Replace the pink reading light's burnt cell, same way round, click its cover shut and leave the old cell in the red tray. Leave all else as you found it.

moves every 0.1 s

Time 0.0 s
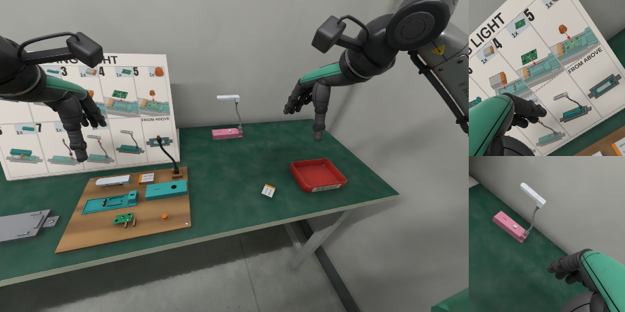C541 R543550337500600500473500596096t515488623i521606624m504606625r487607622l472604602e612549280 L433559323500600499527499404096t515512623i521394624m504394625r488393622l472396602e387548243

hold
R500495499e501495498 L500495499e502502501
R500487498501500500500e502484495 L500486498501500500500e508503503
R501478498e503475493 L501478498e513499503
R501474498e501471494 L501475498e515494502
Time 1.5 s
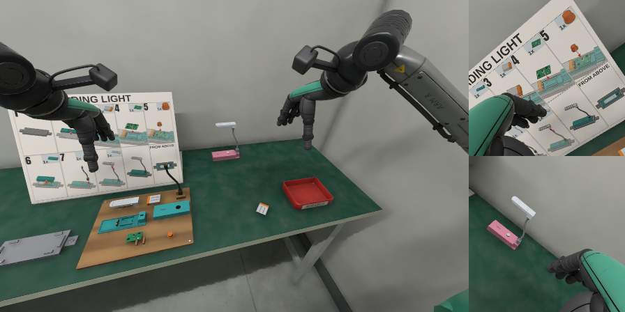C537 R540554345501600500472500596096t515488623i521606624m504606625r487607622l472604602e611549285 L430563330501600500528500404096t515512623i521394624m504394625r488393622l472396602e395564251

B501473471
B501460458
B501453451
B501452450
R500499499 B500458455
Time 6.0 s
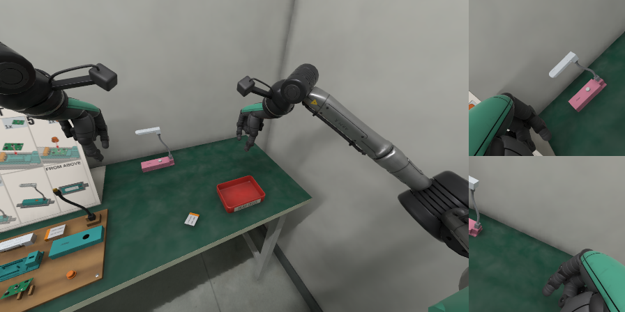C537 R509572359479598495465497594025t515517624i516570625m506544574r490540566l478539560e594561296 L430563330500600500528500404022t516479624i516427625m506457573r490460566l479461559e394564251

R469518514499498507500t500503500i499500500m500499500r500500499l501500500 Li499492501r500500501l500500501
R469517515500498507500t500504500m500500501r500500501
R469517514500498507500r500500501
R471516514500498507500
R471517514499498506500
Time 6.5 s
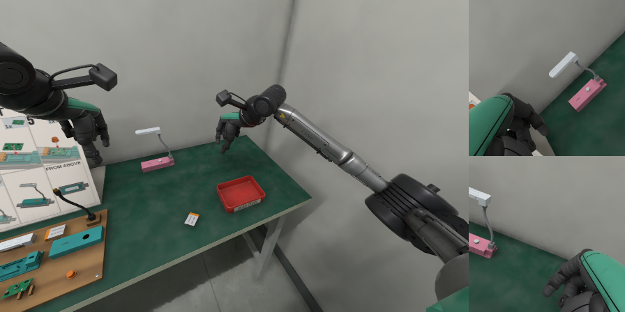C537 R494580365469595493462495592020t516523624i515571625m506544574r490540566l479539560e583567300 L430563330500600500528500404030t515484624i515422625m506456575r490460566l479461560e394564251

R470517514499498506500
R469517514500498507500
R469518514500498507500
R469518515500498507500
R469517515500498507500
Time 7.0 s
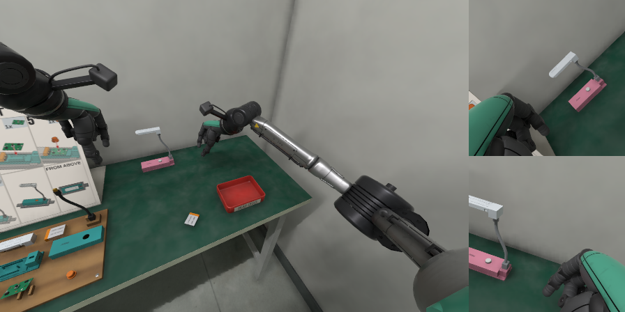C537 R476591374458590489459492591020t516523624i515571626m506544575r490540566l479539560e570571303 L430563330500600500528500404030t515484624i515422625m506456575r490460566l479461560e394564251

R469518515499499507500
R469518515499499507500
R469517515500498507500
R469517515500498507500
R470517514500499507500
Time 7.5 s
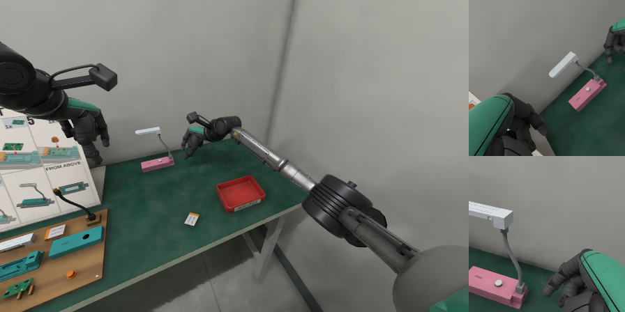C537 R459601381449585486456489589020t516523624i515571626m506544575r490540566l479539560e554572304 L430563330500600500528500404030t515484624i515422625m506456575r490460566l479461560e394564251

R472515513500499506500
R479511511500499505500
R487507508
R494503505500500502500
hold
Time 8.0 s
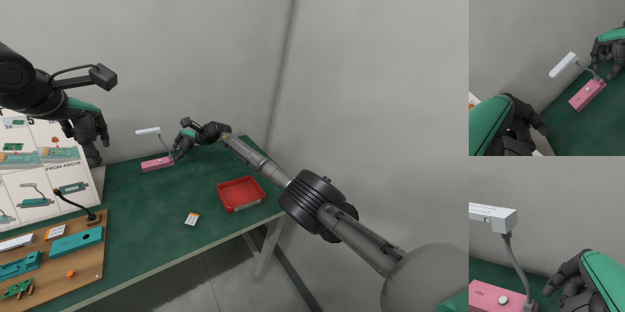C537 R451605385444581484455487589020t516523624i515571626m506544575r490540566l479539560e540570304 L430563330500600500528500404030t515484624i515422625m506456575r490460566l479461560e395564251

hold
hold
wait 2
R502499500 L501499500
hold
hold
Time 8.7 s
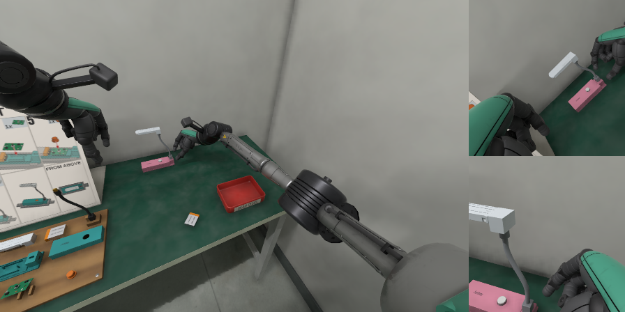C537 R452605385443581484456486589020t516523624i515571626m506544575r490540566l479539560e541570304 L430563330501600500527500404030t515484624i515422625m506456575r490460566l479461560e395564251

hold
R498502500
R497506500
R495509499
R494511499
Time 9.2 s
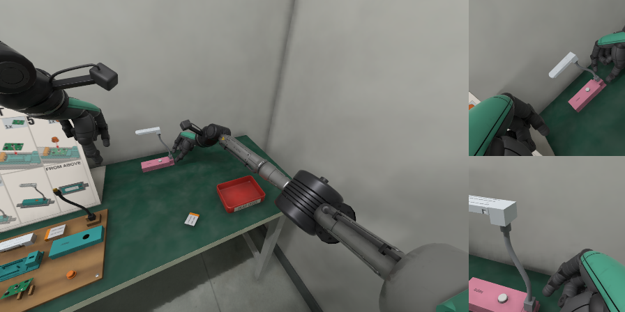C537 R450608385443581484456486589020t516523624i515571626m506544575r490540566l479539560e539570304 L430563330501600500528500404030t515484624i515422625m506456575r490460566l479461560e395564251

R492510498
R493508498
R494505498
R496503498e500498500
hold
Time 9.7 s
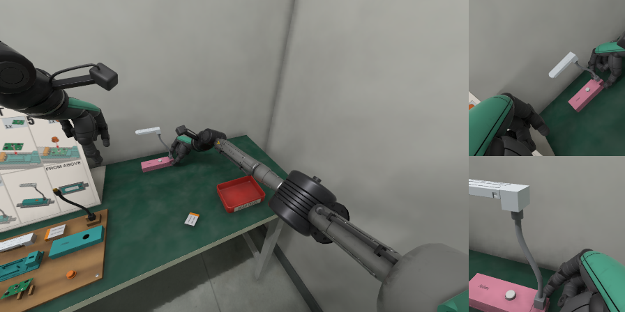C537 R447611384443581484456486589020t516523624i515571626m506544575r490540566l479539560e535569303 L430563330501600500528500404030t515484624i515422625m506456575r490460566l479461560e395564251

hold
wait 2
Rt499504500i500494500
hold
Ri500494500
Rt500503501i500494500
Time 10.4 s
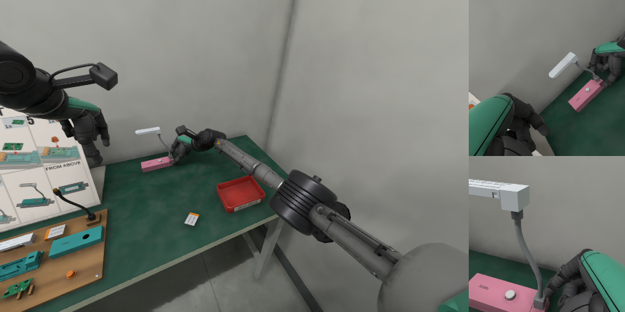C537 R447611384443581484456486589014t515526624i515566626m506544574r490540566l479539560e536569303 L430563330501600500528500404030t515484624i515422625m506456575r490460566l479461560e395564251

Rt500503501i500494500
Rt500504500i501493500
Rt501509497i502490497m500500499l500500499
Rt503528490i505473488m500500497r500500497l500500498
Rt506543478i509459475l500500497
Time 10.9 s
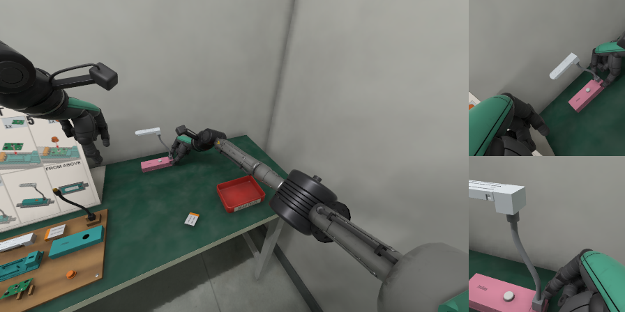C537 R447611384443581484456486589010t515527625i516561626m506544573r490540566l479539559e536569303 L430563330501600500528500404030t515484624i515422625m506456575r490460566l479461560e395564251

Rt507548473i509458472m500500497r500500497l501500497
Rt507550472i508459473m500500497r500500497
Ri509459474m500500497r500500497l501501497
Rt508548473m500500497r500500497
Rt509546474i509456472m500500497r500500497l500500498
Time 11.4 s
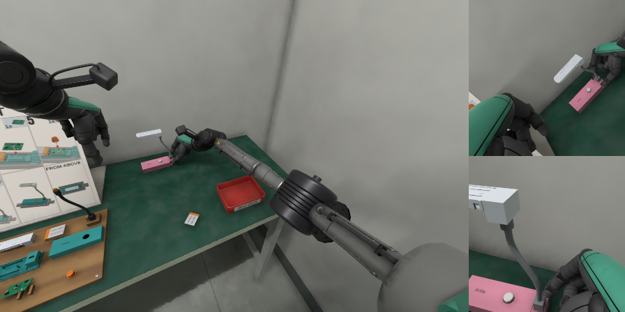C537 R447611384443581484456486589008t513530624i516562625m506544569r490540561l479540555e536569303 L430563330501600500528500404030t515484624i515422625m506456575r490460566l479461560e395564251

Rm500500497r500501497l500500498
R501500500 L502503501500500499500
R501499499m500500497r500501498l500501498 L504507504501499497500
R506497497 L509514508503498494500
R512495495499500499500 L513522512504497491500
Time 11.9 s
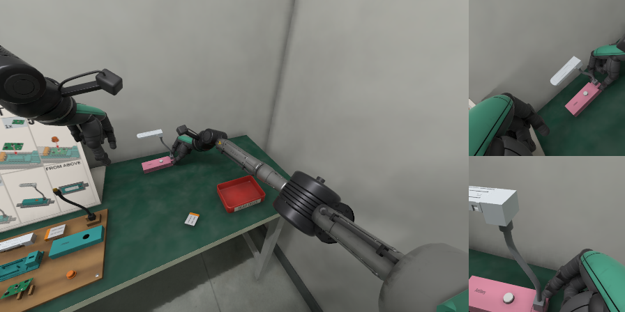C537 R448611384444581484456486589008t513530624i516562625m506544564r490541557l479540552e538570303 L433566332505600502529500404030t515484624i515422625m506456575r490460566l479461560e395567251

R522495491498500499500m500501498r499501499l500501499 L518530515505497488500
R531496486497500499500 L521535518506496486500
R538497483497500499500 L522537519506495485500
R541497482496500498500t512545474r500502499 L522537519507495485500
R543499481495499498500 L522537519507496485500
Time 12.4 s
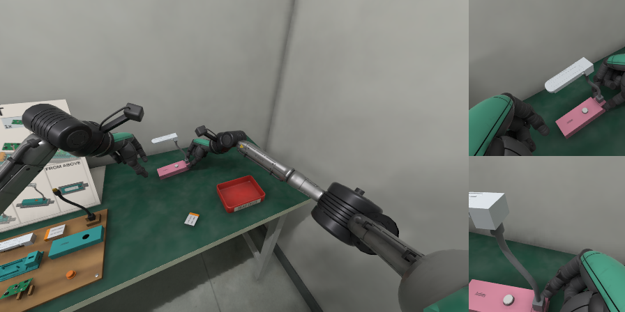C537 R464609377446582481457492590008t512530624i516562625m506545562r490542556l478541551e559576302 L444583341529595512536501407030t515485624i515422625m506456575r490460566l479461560e401580247

R545499481495499498500 L522538519507495485500
R544500481496499498500 L522538519506495485500
R538501484496500499500 L520534517506496486500
R528503488497500499500 L516527513505497489500
R518504492497499499500 L511519509504497492500e508510495
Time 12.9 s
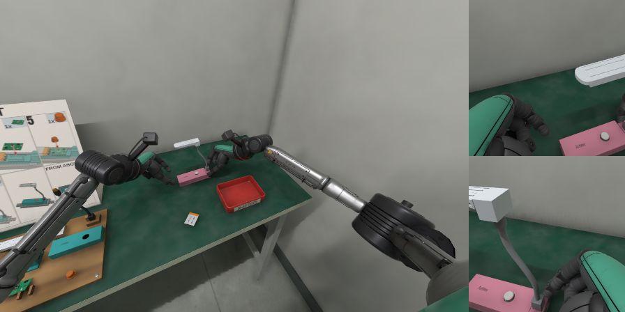C537 R485610367448582476457499590008t515530624i516562625m506545562r490543556l478541551e579577297 L456602351551583524543500410030t515485624i515422625m506456575r490460566l479461560e409591243

R509504496 L506511506503498495500
R503503498 L502505503
R501502499
Rt506543476i510454472
R500501500
hold
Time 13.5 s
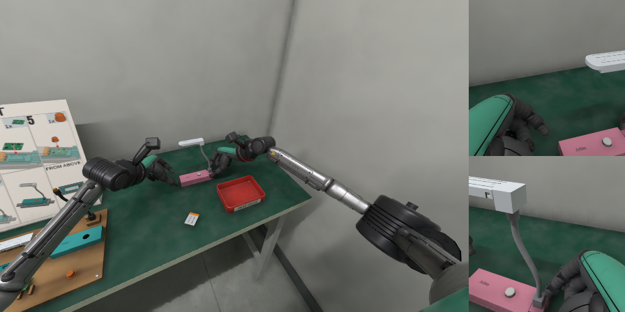C537 R487611367449582475456500590007t518532623i515563625m506545562r490543556l478541551e581577296 L457604353553581526544500410030t515485624i515422625m506456575r490460566l479461560e410593243

hold
L504500502
L510501505500501500500
L519503510500503500500
L527504513500504500500
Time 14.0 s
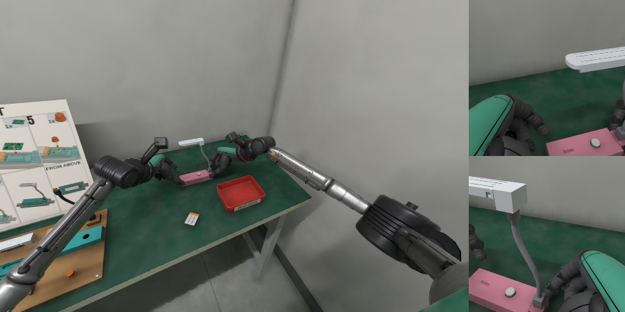C537 R487611367449582475456500590007t518532623i515563625m506545562r490543556l478541551e581577296 L463605355554581525542500409030t515485624i515422625m506456575r490460566l479461560e413593245

L531505515500503500500
L531506515
Rt505543476i511453471 L528507513
L525508510
L519507508
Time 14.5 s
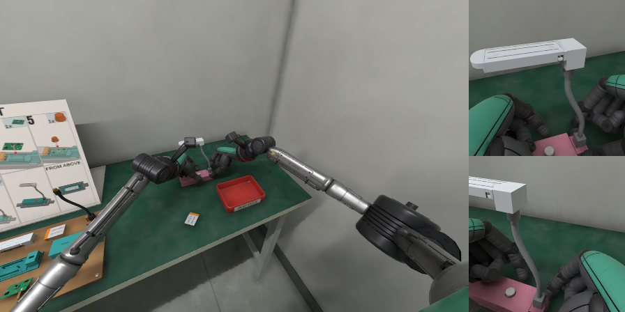C537 R487611367449582475456500590007t517532623i515563625m506545562r490543556l478541551e581577296 L477608362554581523540500408030t515485624i515422625m506456575r490460566l479461560e423592253

L514506506
L508504504
L504502502
Rt504543476 L501501501
L500501500500501500500
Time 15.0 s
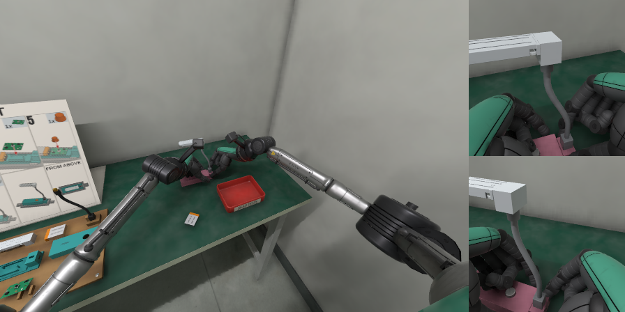C537 R487611367449582475456500590007t517532623i515564625m506545562r490543556l478541551e581577296 L481610363554581524540500408030t515485624i515422625m506456575r490460566l479461560e427592255

hold
L500500500500500500500
hold
hold
L500502502500499500500
L500504503t500496500i500503500
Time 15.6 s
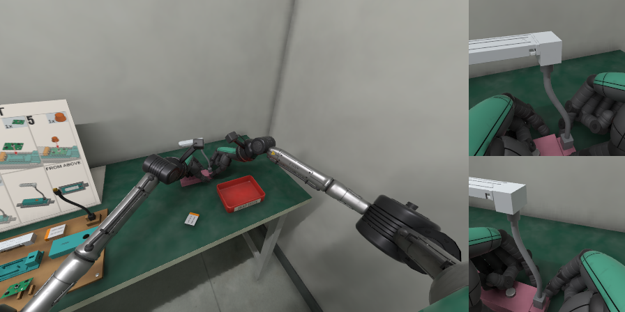C537 R487611367448582475456500590007t517532623i515564625m506545562r490543556l478541551e581577296 L480610364553581524540500408030t515484624i515422625m506456575r490460566l479461559e427592255

L500503503t500494500i500505500
Rt504542477i511452470 L500503502i500505500
Lt500496500i500505500
Lt500501500i500505500
Li500505500
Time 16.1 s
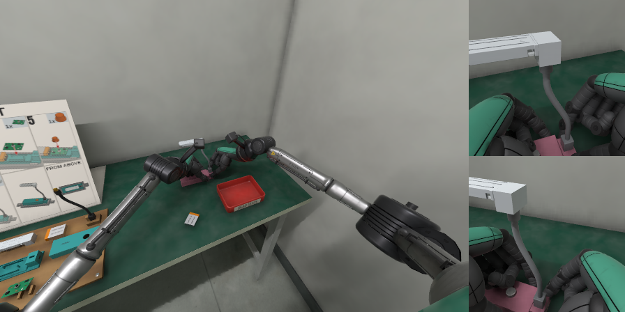C537 R487611367448582475456500590007t517533623i515564625m506545562r490543556l478541551e581577296 L480610364553581524541501409023t515481624i515429626m506456575r490460566l479461559e427592255

Li500505500
Lt500498500i500502500
Lt501480496i502518495m500500498r500500498l500500499
Lt503462487i505535485m500500497r500500497l500500498
L500503500500500499500t505452478i508545475m500500497r500500497l501500497
Lm500500497r500500497
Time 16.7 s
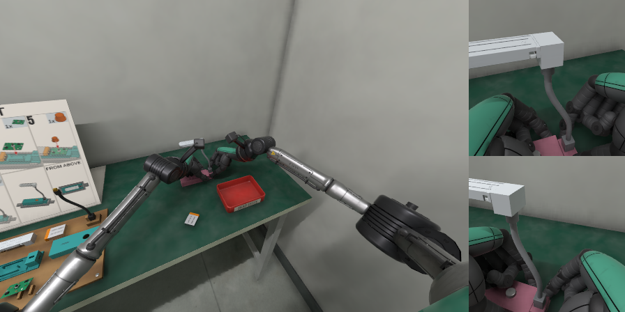C537 R487611367448582475456500590007t516533623i515564625m506545562r490543556l478541551e581577296 L480610364553581524541501409019t516478624i516432625m506456572r490460563l479461557e427592255

Rt504541477 L501502500t505452477i507544475m500500497r500500497l501500497
Lm500500497r500500497
Lm500500497r500500497l500500498
Lt505454478i509546475m500500497r500500497l500500498
R500503500 L499500500
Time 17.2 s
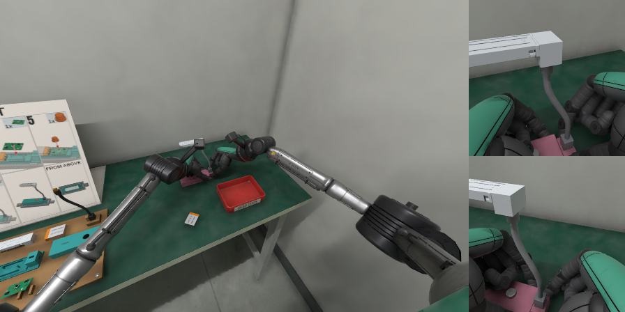C537 R487611367448582475456500590007t515533623i515565625m506545562r490543556l478541551e581577296 L481610364553581524540501408018t516477624i515431625m506456567r490460560l479461554e427592255

R500504500 L499499501m500500497r500499498l500499498
R500506500 L499497501
R500507500 L499495501
R501509499 L500493501i510547474m500499498r499499499l500499499
R501510499 L500492500e497496502
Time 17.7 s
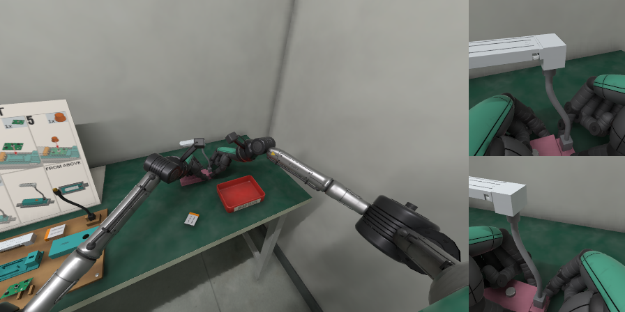C537 R487611367448582475456499590007t516532623i515564625m506545562r490543556l478541551e581578296 L481609364553581524541501409018t514476624i514430625m506455563r490459557l479459552e427592255

R501511499 L500491500e494494503
R500511499 L499497500t506458481i509545477r500499499l500499499e493494503
R500513500 L500499501t505466487i508540483m500499499r500499498e493495503
R500514500 L500498502t504473491i506533488m500499498l500499498e494495503
Rt505543476i510453472 Lt502480495i504526492r500499498e496497502
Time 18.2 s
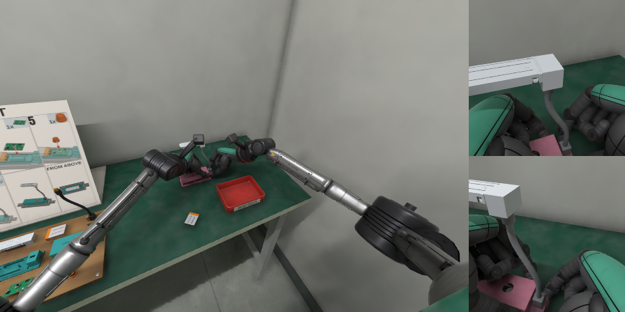C537 R486612368447581476456498590007t516532623i516564625m506545562r490543556l478541551e580578297 L481607365553581524541501409020t515478624i514431625m506454561r490458555l478458550e424589257

L499500502r500498499
Lt501477494i504524493m500501501l500500501
R500514499
hold
hold
L499502502
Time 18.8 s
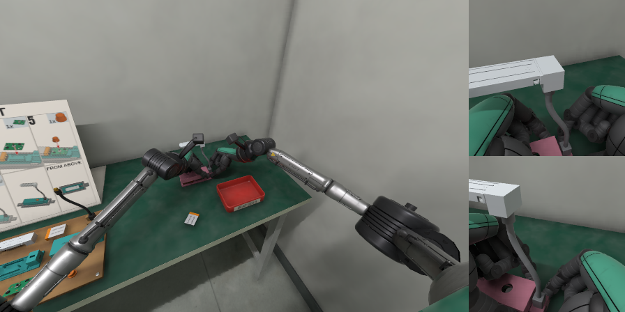C537 R486612368447581476456498590007t517533623i516564625m506545562r490543556l478541551e580578297 L480606364554581524541501409020t515479624i515432625m506455562r490456555l478458550e424589257

L499503503
hold
L500501503
hold
hold
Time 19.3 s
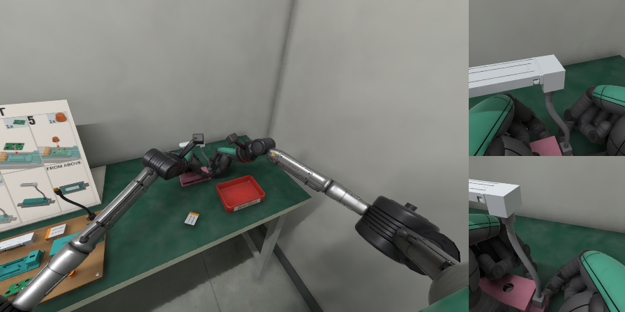C537 R486612368447581476456498590007t517533623i516564625m506545562r490543556l478541551e580578297 L480607365554581524541501409020t515479624i515432625m506455562r490456555l478458550e424589258

R500512499 L498500501500500498500
R500510499t503533485i507462482 L495498500501500496500
R500507499t501512496i502486496 L489496497503500493500
R500503499t500499500i500501500 L483494494504500491500
R500501499i500502500 L474494490504500492500
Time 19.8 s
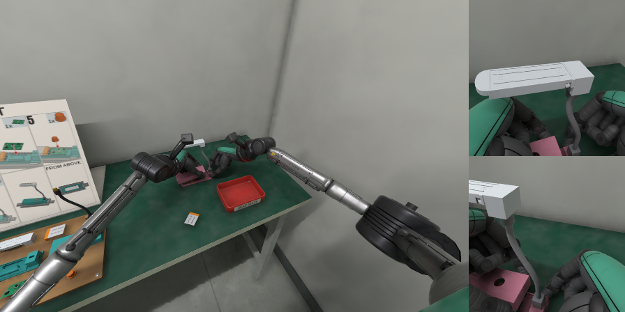C537 R487611367448582475456499590009t516530624i516564625m506545562r490543556l478541551e581577296 L477605363561575527541500409020t515479624i515432625m506455562r490456555l478458550e420591253

R500500499t500499499i499502500 L468493489502500495500
R500499499i500503500 L463490492500500499500t502472492i504524491r500500501
Rt500494500i500506500m500499502r500499501l500499501 L460486499499500502500t503475493i504522493
R501499500t500490501i500511500m500499506r500499502l501498503 L460482506498500503500e481482503
R503498501500501500500t499493501i499506500r500498506l501498505 L462478511498500504500e484478509
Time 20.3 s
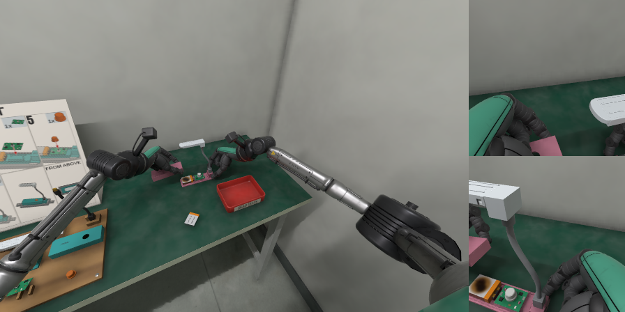C537 R487611367449582475456500590018t516525624i516572625m506544565r490542557l478540552e581577296 L458599361562574528541500409020t515479624i516432625m506455562r490456556l478458551e409588248

R507496501500502500500t499491501i499508500m500500506r500499504 L462475514498500504500
R511493499501503499500i499503500m500500506r500497504 L461475516498500504500
R517489491502503496500i500501500r500498503l500500502 L461474516498500503500
R519486481504502491500t500499500m500500503r500499503 L463475514499500504500t503473492i503525491
R514485468507500484500r500500502l500500502e521490493 L466477513499500504500t502475494i502522493
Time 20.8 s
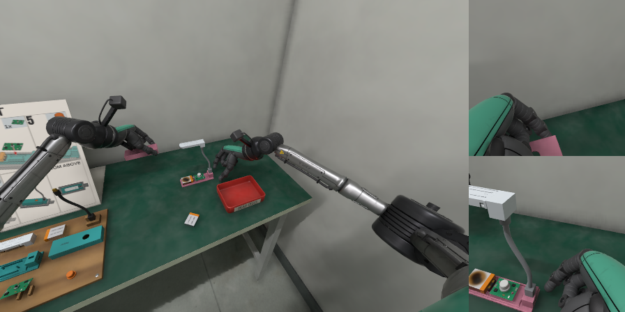C537 R494607364453586480460500592029t515516625i515578625m506544573r490539563l478539557e588574294 L437586369557578525541500409020t515479624i516432625m506455562r490456556l478458551e405576254

R504485459509500478500m500500501r500500502 L468479512499500503500t503473492i503525491
R491489460511500474500r500501502l500500502 L477485509499500502500t503475493i503522493
R479493466513500471500 L486491505
R466496476513499470500 L494496503
R458498485513500470500 L497499501500499501500
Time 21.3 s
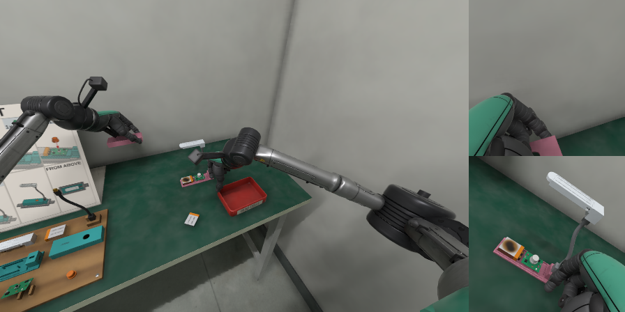C537 R491603348491600496460499592029t515517624i515577625m506544574r490540566l478539559e581571299 L427579373554581524540500409020t515479624i515432625m506455562r490456556l478458551e404569259

R454501493513500472500
R453503498513500474500l501500500e425479520 L500500500
R453506507512500476500e426467515
R456508516512500478500e428463506
R468509521510500483500e442470498
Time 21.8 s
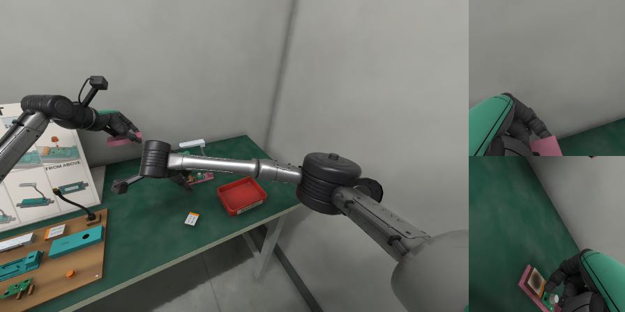C537 R467605349540590519460499592029t515517624i515577625m506544574r490540566l479539559e543559308 L427579373553581524541500409020t515479624i515432625m506455562r490456556l478458551e405569259

R481509522508500488500e460480495
R493507517505500493500e478489496
R499505510503499497500e491494499
hold
R500501501
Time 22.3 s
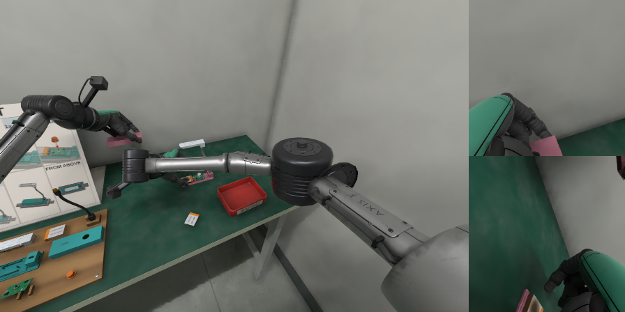C537 R463608357551582526460496591029t515517624i515577625m506544574r490540566l479539559e531553307 L427579373553581524541500409020t515479624i515432625m506455562r490456556l478458551e404569259

R500499500500500500500
hold
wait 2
L501499499
L501498498
R500500500
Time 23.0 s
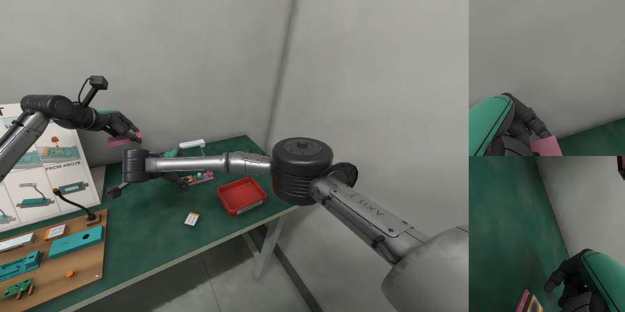C537 R463608357551582526460496591029t515517624i515577625m506544574r490540566l479539559e531553307 L427579373553581524541500409020t515479624i515432625m506455562r490456556l478458551e404569258

hold
hold
R501501500
R503503501
R505506502500499500500
R506508502
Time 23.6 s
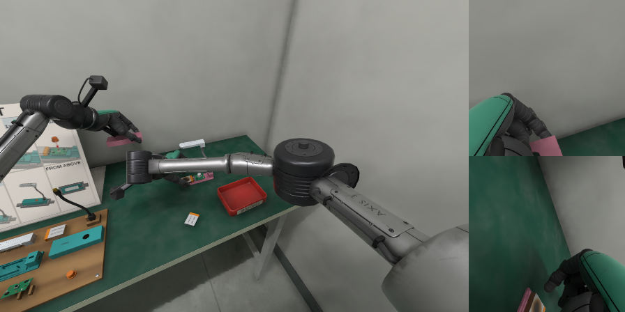C537 R464609358551582526459496591029t515517624i515577625m506544574r490540566l479539559e532553307 L427579373553581524541500409020t515479624i515432625m506455562r490456556l478458551e404569258

R505510502
R503510501
R501508501
R501506500
R502506501t503499500
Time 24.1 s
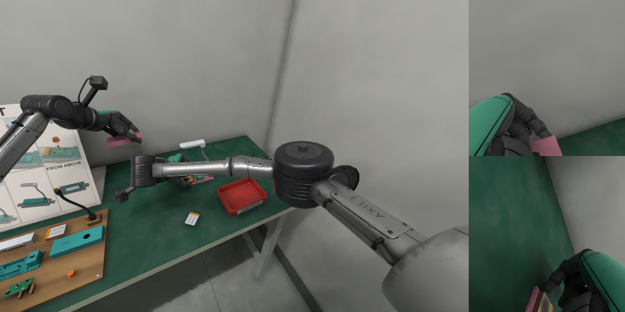C537 R465612358551582526459496591028t511517624i515577625m506544574r490540566l479539559e533555308 L427579373553581524541500409020t515479624i515432625m506455562r490456556l478458551e404570259

hold
Rt505499500
Rt506499501
R503504501t507499501
R501500498
R499496496t505501501i500498500
R498496496t503504500i500495500
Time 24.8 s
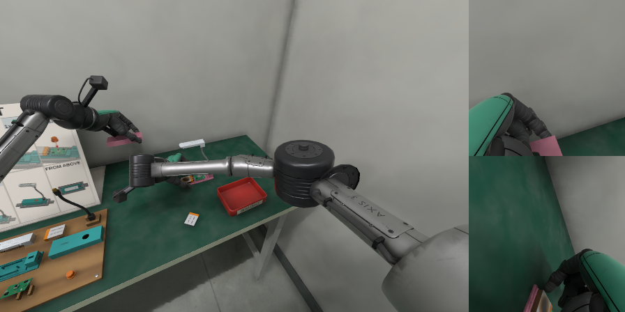C537 R465611357551582526459497591027t516517624i515576625m506544574r490540566l479539559e533554307 L427579373553581524541500409020t515479624i515432625m506455562r490456556l478458551e404569258

hold
Rt499505500i500496500 L500499499
Rt499504500i500496500
R500499500500499500500i500496500
Rt500504500i500496500
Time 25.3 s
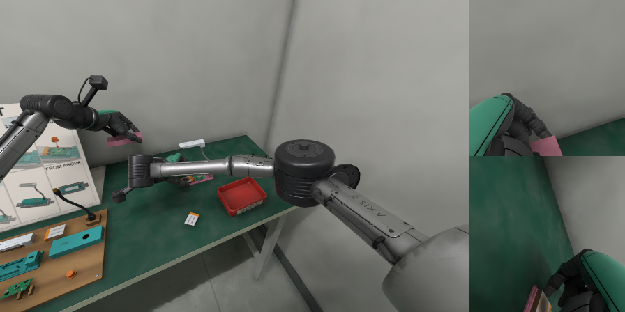C537 R465611357551582527458496591018t515524624i515570625m506544574r490540566l479539559e533554307 L427579373553581524541500409020t515479624i515432625m506455562r490456556l478458551e404569258

R500500500500500500500t500504500i500496500
Rt500504500i500496500
Rt500504500i500495500
Rt500504499i500496499
Rt501509498i501491498m500500497r500500497l500500498
Rt501513496i502486496
Ri502487496m500500497r500500497l501500497
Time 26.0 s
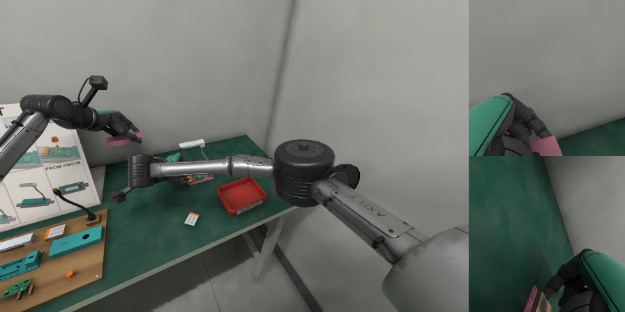C537 R465611357551582527458496591013t515528624i515567625m507544572r490540564l479539558e533554307 L427579373553581524541500409020t515479624i515432625m506455562r490456556l478458551e404569258

Rt501514496i502485496m500500497r500500497
Rm500500497r500500497l501501498
Ri502486496m500500497r500500497l500500498
Rm500500497r500500497l500500498
R500498499
R500496499m500500497r500501497l500501498
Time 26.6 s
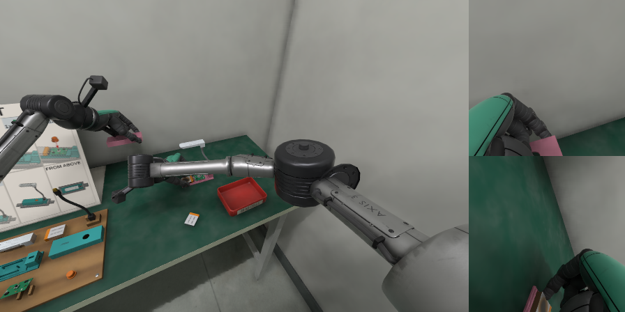C537 R464611357551582527458496591012t515527624i515566625m507544566r490540559l479540554e533554307 L427579373553581524541500409020t515479624i515432625m506455562r490456556l478458551e404569258

R497493497
R494490494m500500497l500501498
R494487488500503500500e493491499
R498486482500506500500m500501498r499501499l500501499e493487499
R508487474500510500500e498483501
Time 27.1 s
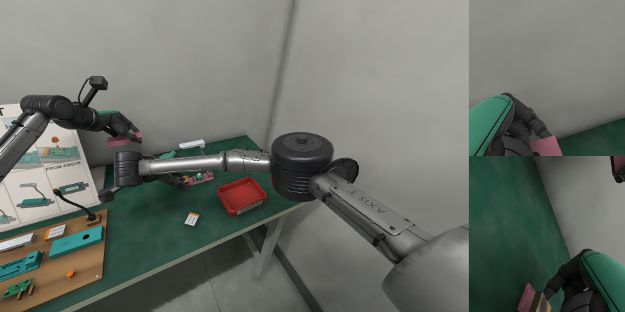C537 R463605351552582524463496593013t515527624i515566625m507545563r490541557l478541551e531551307 L427579373553581524541500409020t515479624i515432625m506455562r490456556l478458551e404570258

R521488469500514500500e504481504
R534488471500517499500r500502499e512479506
R541487476500518499500e517477506
R545487483499518499500e522477506
R546488489499517499500e523473504
